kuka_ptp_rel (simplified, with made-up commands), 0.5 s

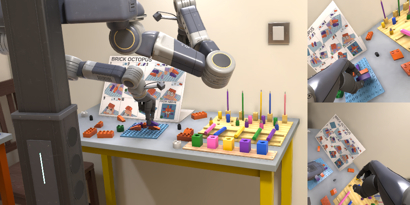R joints 83 70 -55 121 76 -94 16, 398 -320 312, 0 0 -100, 99 17 0, 9, tips 15 30 124, 15 64 126, 6 43 74, -10 40 66, -22 40 59. L joints -19 60 -91 79 24 -89 99, 377 -169 60, -1 1 -100, -100 5 1, 3, tips 15 -35 124, 16 -61 125, 6 -45 63, -10 -43 56, -22 -42 51. Torso joints 601. Base. Camera -1179 -675 600, 92 29 -27, 28 -96 -7

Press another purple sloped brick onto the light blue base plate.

R: PTP_REL {A1 -0.05, A2 0.03, A3 -0.01, A4 -0.01, A5 -0.02, A6 0.00, A7 0.04}
R: GRIP(8.3)
L: PTP_REL {A1 1.30, A2 -0.82, A3 -0.53, A4 0.67, A5 -0.78, A6 0.50, A7 0.51}
L: GRIP(0.0)
